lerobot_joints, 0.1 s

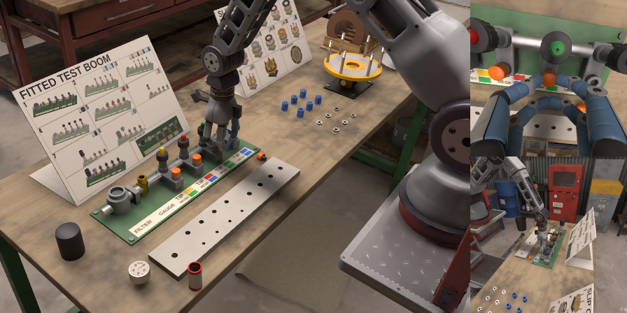R joints 2 49 103 0 28 78, 786 -15 868, -1 0 -100, 16 -99 -1, 15, tips 19 -15 146, 18 17 146, -18 6 142, -18 -4 142. Torso joints 504. Base. Camera 162 734 1576, 48 -63 -61, -78 -63 3
{"j1.pos": 1.7, "j2.pos": 48.9, "j3.pos": 103.1, "j4.pos": 0.4, "j5.pos": 28.5, "j6.pos": 78.5, "grip.pos": 12, "thumb_x.pos": 18.8, "thumb_y.pos": -14.6, "thumb_z.pos": 145.5, "index_x.pos": 18.4, "index_y.pos": 16.7, "index_z.pos": 145.5, "middle_x.pos": -18.4, "middle_y.pos": 5.9, "middle_z.pos": 142.3, "ring_x.pos": -18.4, "ring_y.pos": -3.9, "ring_z.pos": 141.7, "t1.pos": 503.7, "forward.pos": 0.0, "left.pos": 0.0, "turn_left.pos": 0.0}

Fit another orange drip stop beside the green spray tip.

{"j1.pos": 1.7, "j2.pos": 48.8, "j3.pos": 103.1, "j4.pos": 0.5, "j5.pos": 28.5, "j6.pos": 78.4, "grip.pos": 7, "thumb_x.pos": 18.4, "thumb_y.pos": -15.8, "thumb_z.pos": 145.6, "index_x.pos": 18.4, "index_y.pos": 15.8, "index_z.pos": 145.7, "middle_x.pos": -18.4, "middle_y.pos": 6.1, "middle_z.pos": 143.5, "ring_x.pos": -18.4, "ring_y.pos": -3.9, "ring_z.pos": 142.8, "t1.pos": 503.9, "forward.pos": 0.0, "left.pos": 0.0, "turn_left.pos": 0.0}
